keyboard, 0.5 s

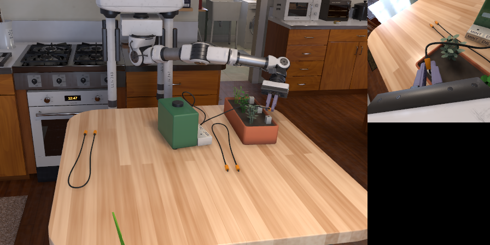R 389 595 1547, -29 64 -71, -93 -1 37, 12. Base. Camera 737, 2 40 92, 100 -4 0

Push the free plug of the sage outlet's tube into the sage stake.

> a58 r81 s43 i1 e3 l1 x11
